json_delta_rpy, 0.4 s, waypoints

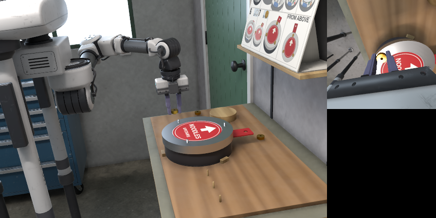R 558 105 129, 1 0 -100, 100 2 1, 25. Base. Camera 426 -1020 564, 8 93 -35, 99 -12 -10

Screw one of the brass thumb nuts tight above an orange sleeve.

{"arm": {"position": {"x": 8.6, "y": -12.8, "z": 11.9}, "rotation": {"roll": -0.2, "pitch": -0.1, "yaw": 18.2}, "grip": 0.01}}
